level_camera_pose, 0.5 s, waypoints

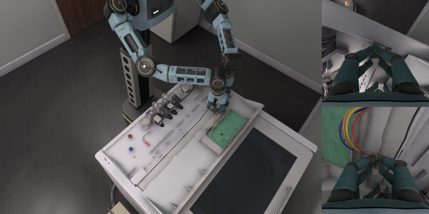R 295 874 546, 20 97 -9, -88 22 41, 0, tips 19 -1 128, 19 5 129, -19 13 131, -19 -13 131. L 327 882 666, 0 100 1, 93 0 -38, 0, tips 19 2 131, 19 -7 132, -19 -13 130, -19 14 130. Camera 1902, 2 84 54, 100 -2 0
R574719387520597491412522541000t500500500i500500500m500500500r500500500 L582721416500600501593500462000t500500500i500500500m500500500r500500500

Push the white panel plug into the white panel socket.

R574719386t500516490i500471478m500464477r500535477 L582721416501600500593500462000t500468475i500546454m500543463r500456464
